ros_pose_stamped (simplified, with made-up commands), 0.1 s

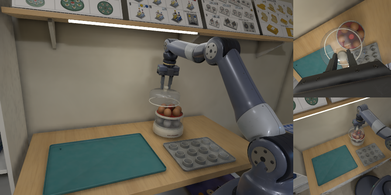R 670 -151 300, 11 -4 -99, -41 -91 -1, 31. Base. Camera -58 563 540, 75 -60 -29, -61 -79 7
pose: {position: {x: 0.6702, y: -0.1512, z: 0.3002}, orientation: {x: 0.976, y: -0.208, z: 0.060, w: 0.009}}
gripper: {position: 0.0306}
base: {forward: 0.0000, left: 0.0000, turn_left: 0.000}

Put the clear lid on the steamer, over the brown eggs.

pose: {position: {x: 0.6775, y: -0.1988, z: 0.2862}, orientation: {x: 0.976, y: -0.209, z: 0.061, w: 0.012}}
gripper: {position: 0.0000}
